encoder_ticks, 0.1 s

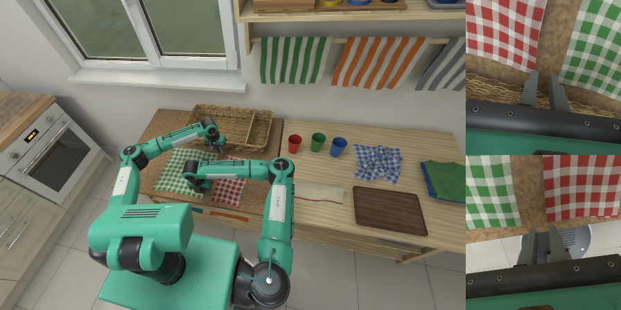R joints 83 2 -93 101 84 -94 96, 433 103 75, 0 -9 -100, 5 -99 9, 17. L joints 83 25 -87 76 87 -84 -126, 691 102 75, 0 -10 -100, -5 99 -10, 17. Torso joints 543. Base. Camera 19 -242 1038, 55 22 -80, 23 -97 -11
2997,2075,996,3201,2999,980,3143,17,2994,2328,1053,2913,3040,1098,614,17,543,0,0,2048

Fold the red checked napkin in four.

2999,2099,997,3221,2999,985,3062,17,2993,2334,1054,2934,3035,1092,705,17,543,0,0,2048
